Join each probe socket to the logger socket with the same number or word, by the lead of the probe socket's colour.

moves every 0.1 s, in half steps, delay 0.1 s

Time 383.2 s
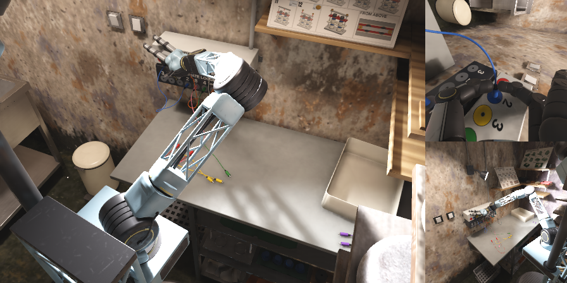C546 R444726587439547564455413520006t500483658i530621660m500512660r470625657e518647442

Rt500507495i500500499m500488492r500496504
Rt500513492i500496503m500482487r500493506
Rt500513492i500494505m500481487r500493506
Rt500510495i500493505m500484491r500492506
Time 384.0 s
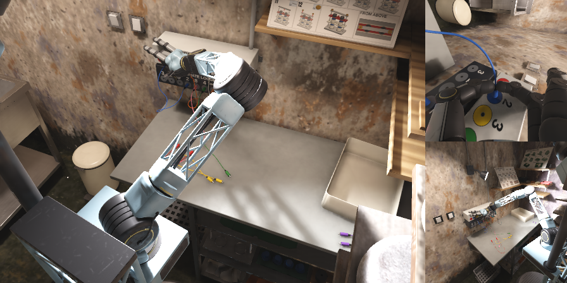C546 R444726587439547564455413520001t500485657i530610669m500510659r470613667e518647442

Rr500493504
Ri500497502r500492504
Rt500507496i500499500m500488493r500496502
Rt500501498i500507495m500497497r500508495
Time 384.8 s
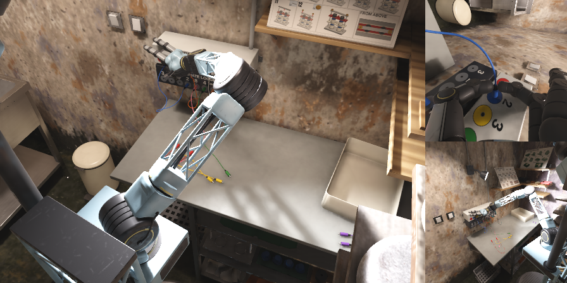C546 R444726587439547564455413520010t500481657i530615665m500514659r470614665e518647442

Rt500498500m500502500
Ri500502498r500502498
R498500501
R496502500
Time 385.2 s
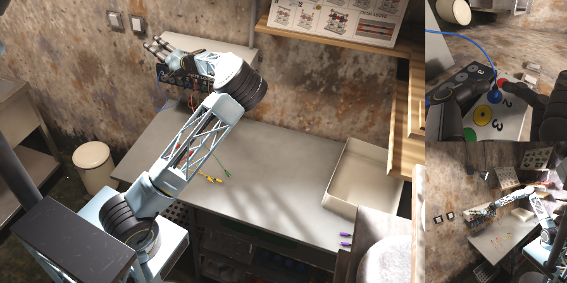C546 R444726587439547564455413520021t500477658i530624657m500521660r470624658e518647442

R496502500t500505500m500497500
Rm500495500
Rt500505500
R500500500t500504500m500495500
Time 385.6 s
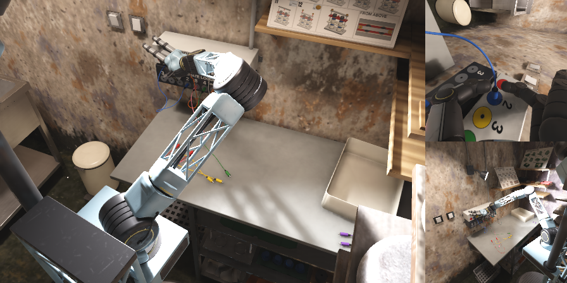C546 R443726587439547564455413520016t500480658i530621660m500519660r470622659e518647442

Rm500495500
Rt500503500m500495500
Rt500501500m500495500
Rt500498500m500495500
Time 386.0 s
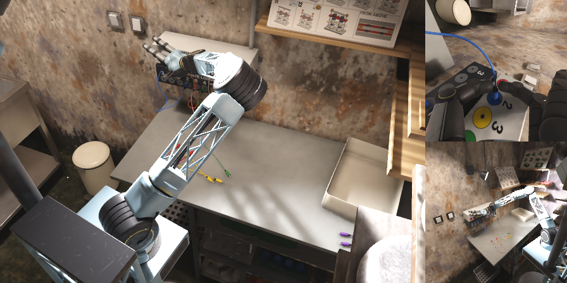C546 R443726588439547564455413520007t500483658i530621660m500513660r470622659e518647442

Rm500498500
Rt500505497i500501499m500492495r500501499
Rt500510495i500497502m500488492r500496503
Ri500493506m500488492r500492506
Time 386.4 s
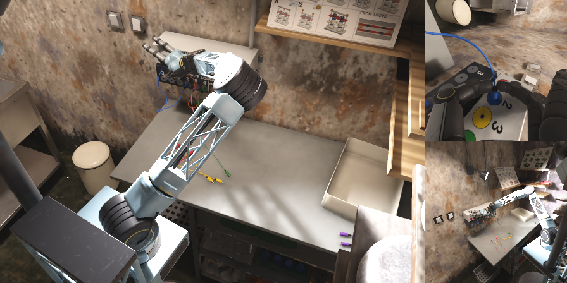C546 R443726587439547564455413520005t500482658i530621660m500510660r470622660e518647442

Rt500509496i500492506m500488493r500491507
Ri500494504m500487493r500494504
Rt500509496i500495503r500498501
Rt500509495i500494504m500486492
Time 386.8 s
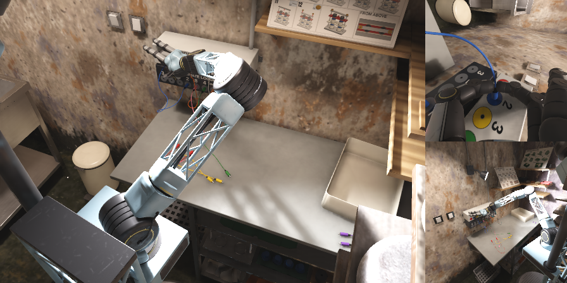C546 R443726588439547564455413520001t500485657i530612668m500509659r470609670e518647442

Rt500510495i500493504m500485491r500502499
R503498501i500493504m500484491
R509494501t500511494m500484490
R513492501t500512494i500495502m500482489
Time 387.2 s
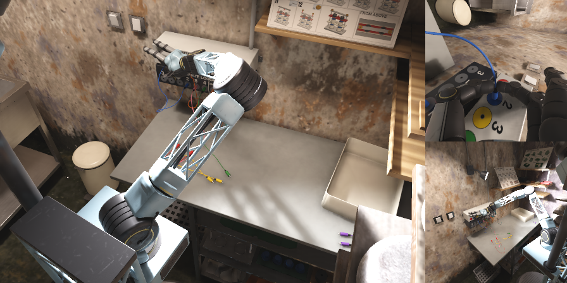C546 R443726588439547564455413520000t500485657i530604672m500509659r470605672e518647442

R511496506t500513493i500495502m500479487
R508498510t500515491m500477484
R510498513t500517490i500495502m500474482
R513498516t500517490m500473481
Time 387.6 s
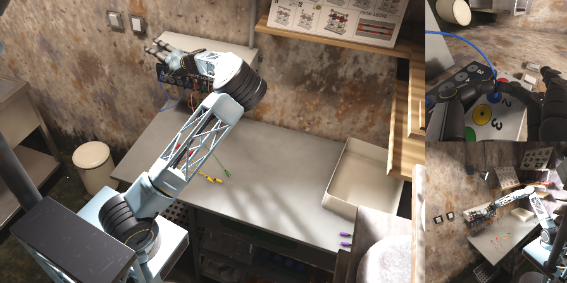C546 R444725587439547564455413520000t500486657i530598675m500509659r470607671e518647442

R514498518t500517490
R515498522
R516498526
R516500526e488498513
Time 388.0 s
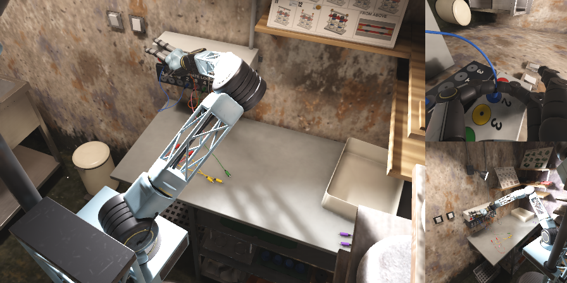C546 R444725588439547564455413520000t500486656i530595676m500508658r470607671e518647443

Re488496509
hold
R521496522
R519496522
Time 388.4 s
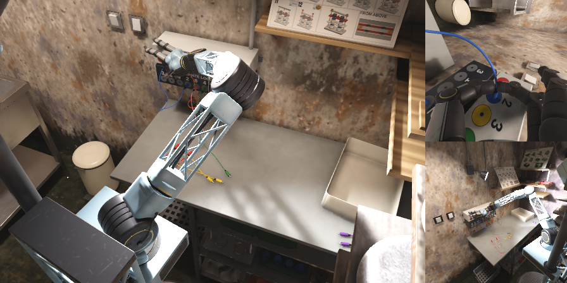C546 R444726588439546564455413520000t500486656i530595676m500509658r470607671e517647443

R520496524
R522496528
R522496530
hold
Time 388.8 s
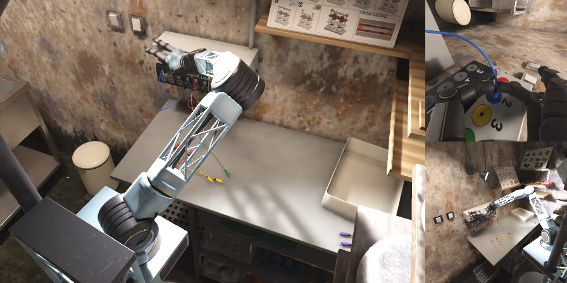C546 R444725588439546564455413520000t500486656i530595676m500509658r470607671e517647443

hold
R512498515
R501500502500500500500m500474482
R500500500t500510494i500508497m500482488r500505496
Rt500498499i500517491m500500497
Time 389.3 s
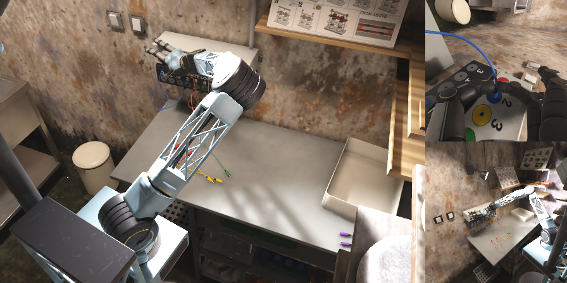C546 R444726588440546565455413520000t500486656i530595676m500509659r470607671e518647442

Rt500490502i500524485m500512501r500513490
Rt500489502i500521485m500514501
R501498502t500489502i500515489m500515502r500513490
Rt500494501i500508493m500507501
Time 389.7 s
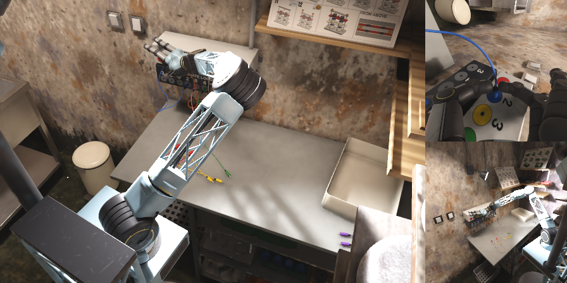C546 R444726588439546564455413520014t500480657i530616664m500517659r470614666e517647443

Rt500498500m500502500
Rm500499500r500505496
R502500499r500505496
Rm500499500r500505496
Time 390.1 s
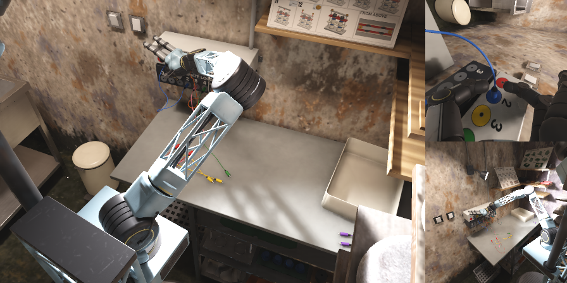C546 R444725588439546564455413520026t500475657i530624657m500524660r470619662e517647443

Rr500503497
hold
R501498497r500502498
R505494481
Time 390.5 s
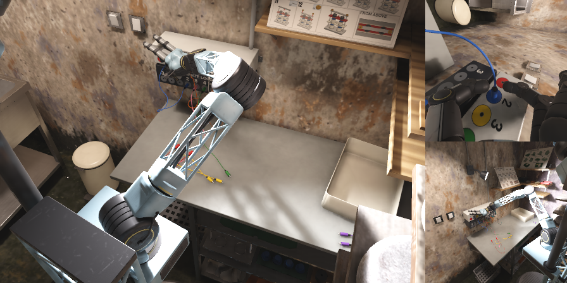C546 R444726588439546564455413520025t500475657i530624657m500523660r470623658e517647443

R508486460
R501478431
R485474407
R465466387
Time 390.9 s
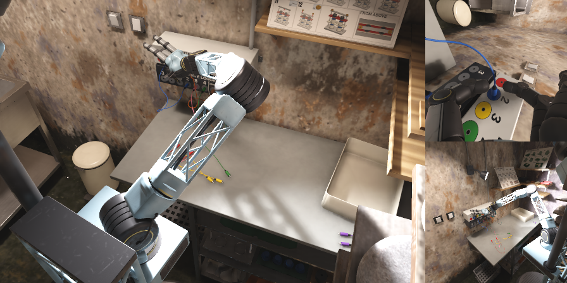C546 R445723581439546564455413520025t500475657i530624657m500523660r470625657e520643436

R458462381497500499500
R479476403492506495500
R511496434483512489500e436416441
R529508452479516485500e414410456
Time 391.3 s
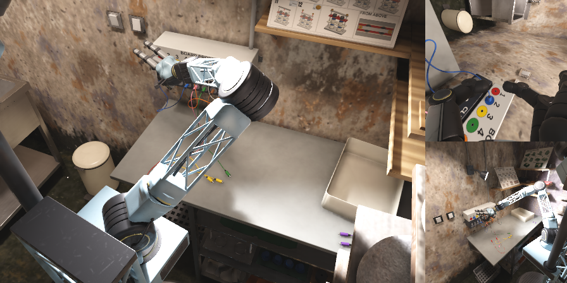C546 R439717558441549565454414523025t500475657i530624657m500523660r470625657e520633417

R532510455478516483500e402412463
R535512452478518483500e394416464
R541516452476522483500e388424466
R543518451475524484500e386432472
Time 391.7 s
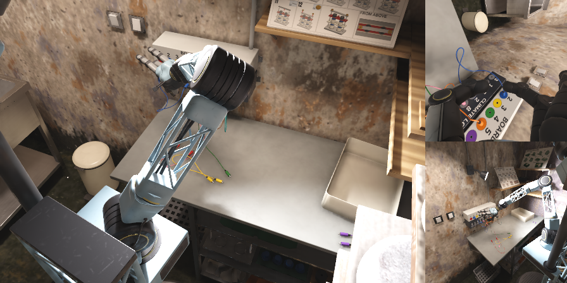C546 R446719548455564563449424541025t500475657i530624657m500523660r470625657e502615408

R546518448475526484500e383440475
R557526437473534485500e380446474
R568534426473542485500e380452474
R569538424476546488500e391462480
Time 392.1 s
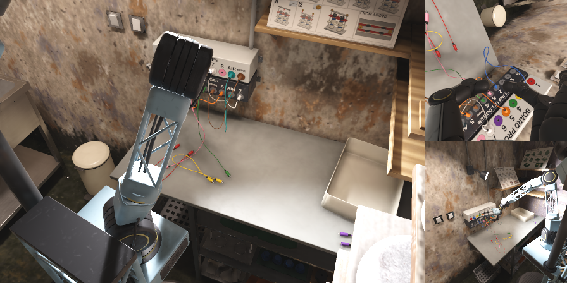C546 R456724536475578557452438563025t500475657i530624657m500523660r470625657e480603402

R566538431481546490500e411474487
R561538437484544493500e431484495
R559538443485542495500e451490502
R555536448486540497500e466494507
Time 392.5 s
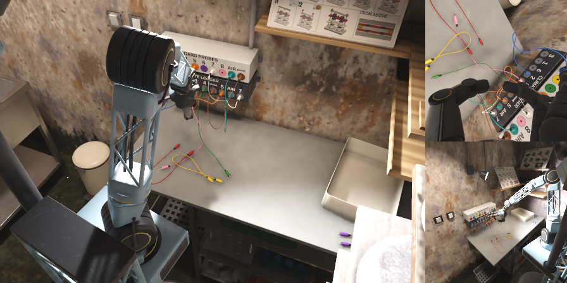C546 R470732521497586550473451583025t500475657i530624657m500523660r470625657e463598399

R555536453488540496500e478498511
R555538455489540498500e491502514
R557540459489542498500e501504523
R559544460487544501500e506506532
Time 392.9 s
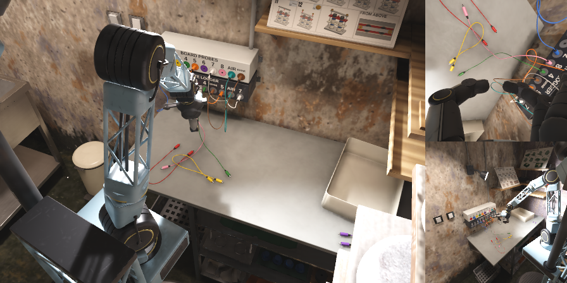C546 R482740511511590541498459591025t500475657i530624657m500523660r470625657e458597400

R565550462486546503500e512510541
R576562458485556506500e526518554
R589578452482564509500
R591590454482566514500
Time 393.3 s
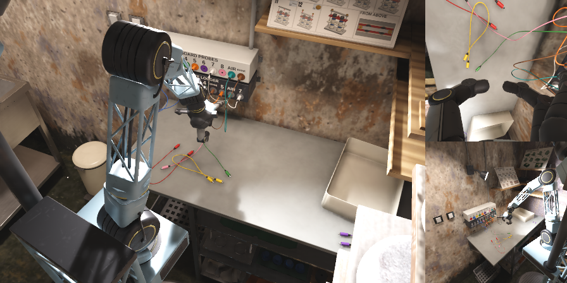C546 R496751502520594527531468590025t500475657i530624657m500523660r470625657e462600408

R584598461482564515500
R564600473481556516500
R544598487479546519500
R526588496482532515500
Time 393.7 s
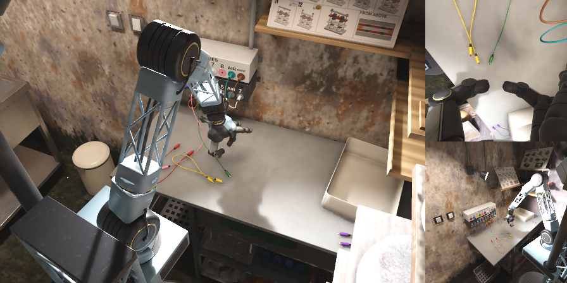C546 R512770493516598506570484570025t500475657i530624657m500523660r470625657e477609425

R514576499489520511500
R504558500496510506500
R502544499
R500524500
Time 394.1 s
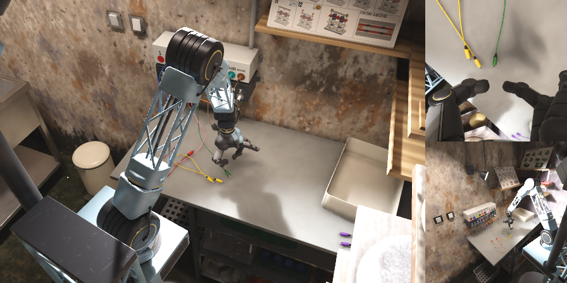C546 R516787492507600494582497557025t500475657i530624657m500523660r470625657e489620437

hold
hold
hold
R494514513503504501500
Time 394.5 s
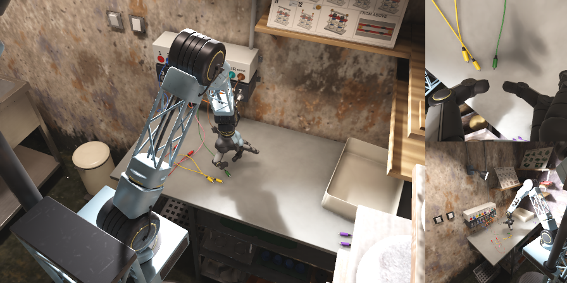C546 R516790492507600495582497557025t500475657i530624657m500523660r470625657e490622439

R485532527508510503500
R480554536510512505500e523536532
R483566533510512505500e528544538
R488572520506508504500e524548544
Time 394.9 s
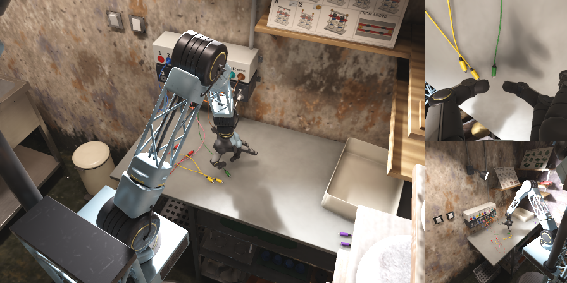C546 R513796497505600498585496552025t500475657i530624657m500523660r470625657e492626443

R495570508503504503500
R500554496503502501500
R508534486
R509514484
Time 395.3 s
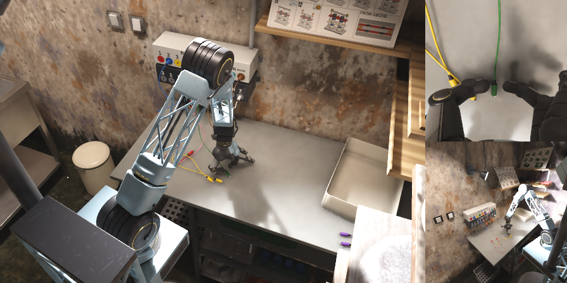C546 R512810499503600501587497548025t500475657i530624657m500523660r470625657e496636451

R509506484
R506504489
R502506495
hold
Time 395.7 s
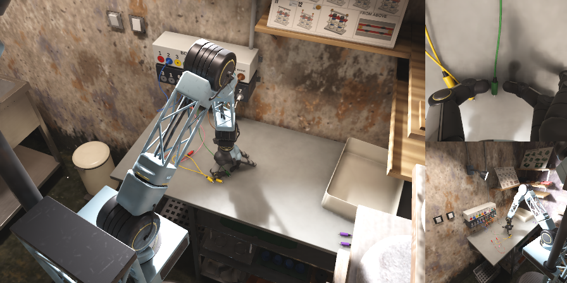C546 R514812496503600501587497548025t500475657i530624657m500523660r470625657e498636451

Rt500501501m500499500
Rt500504501m500495500
hold
Rm500495500
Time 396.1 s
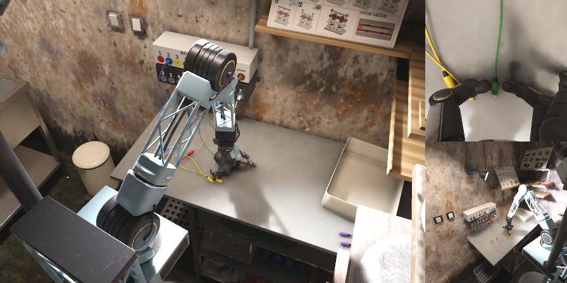C546 R513812496503600501587497548020t500477657i530624657m500521660r470625657e498637451

Rt500503501m500495500
Rm500495500
Rt500502501m500495500
Rt500503501m500495500
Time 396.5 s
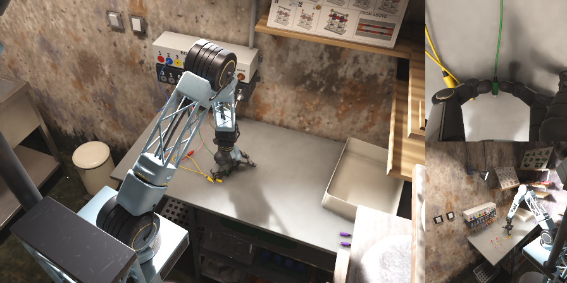C546 R513812496503600501587497548012t500480657i530624657m500515660r470625657e498637451

Rt500503501m500499500
Rt500505497i500498502m500490494r500497503
Rt500511493i500495504m500480486r500493506
Rt500516489i500493506m500472479
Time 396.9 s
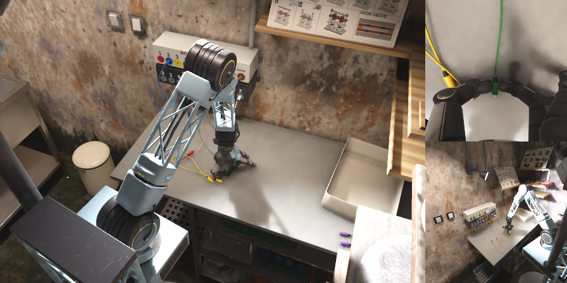C546 R514812496503600501587497548007t500482657i530624657m500513660r470624658e498637451

Rt500515491i500492506m500474482r500492506
Rt500516491i500492506m500473482r500492506
Ri500492506r500492506
Ri500492505r500492505
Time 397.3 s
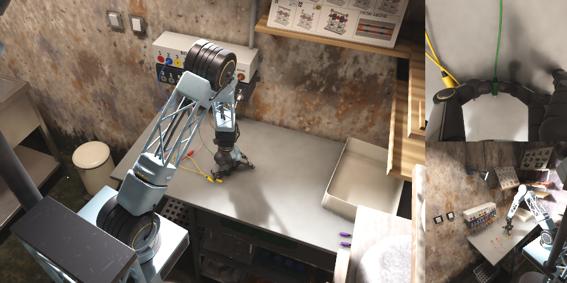C546 R514812496503600501587497548005t500483656i530615664m500511658r470616664e498637452

Ri500492505r500492505
R499500498i500492505r500492505
R497492499i500492505r500492505
R497480499
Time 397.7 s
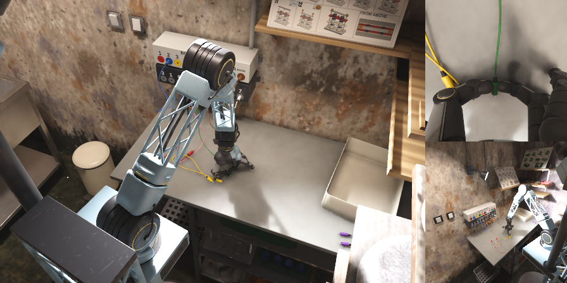C546 R514812496504600502587496548005t500483656i530610667m500511659r470611667e497636452

R497460499i500492505r500492505
R500438500i500493504r500492505
R500406500i500493504r500491504
R499378498500498500500i500493504r500494503
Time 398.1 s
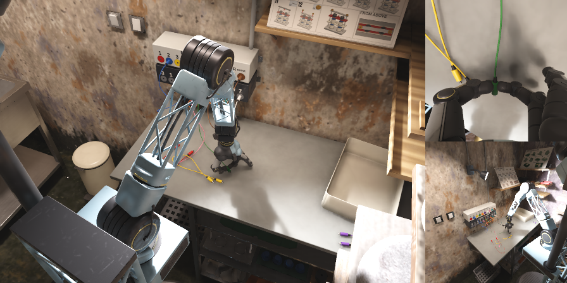C546 R514802496503600502587496548005t500483656i530601673m500511659r470601673e496631446

R498362494499488503500
R492360490498474505500i500496502r500497501e483434395
R485362489495454508500
R477366490493438509500
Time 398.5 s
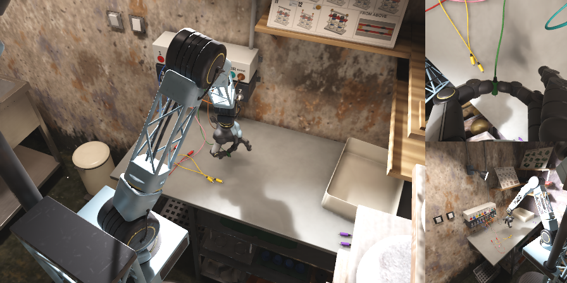C546 R512774495502600501581498559005t500483656i530595676m500511659r470595676e490616428

R460374501491428505500
R444386511491424504500
R431398522496422500500
R428410530504422499500
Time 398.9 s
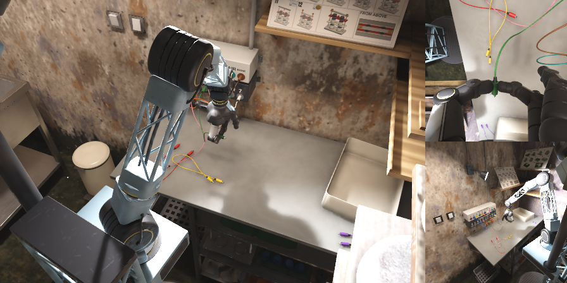C546 R503749496500600496541503591005t500483656i530595676m500511659r470594676e482607412

R425420538510424498500
R426428546513426499500e468482467
R426434557520426503500e482488471
R425442568526428507500e496494474
